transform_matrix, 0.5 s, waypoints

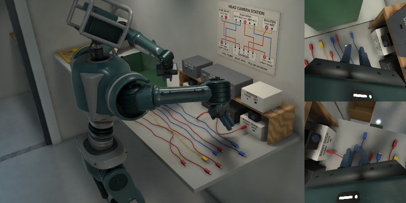R 491 -265 105, 28 -50 -82, -87 -49 0, 24. L 477 236 168, 28 49 -82, 87 -49 0, 24. Base. Camera -390 -1240 933, 40 79 -46, 86 -49 -9
right matrix: 0.402 -0.873 0.277 0.491 -0.717 -0.489 -0.497 -0.265 0.569 0.001 -0.823 0.105; gripper: 0.024
left matrix: 0.403 0.872 0.278 0.477 0.720 -0.490 0.492 0.236 0.566 0.002 -0.825 0.168; gripper: 0.024
base: 0.000 0.000 0.000

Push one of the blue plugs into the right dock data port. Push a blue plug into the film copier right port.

right matrix: 0.103 -0.992 0.069 0.504 -0.816 -0.124 -0.565 -0.276 0.569 0.002 -0.822 0.061
left matrix: 0.104 0.992 0.067 0.502 0.815 -0.124 0.566 0.316 0.570 -0.004 -0.822 0.086
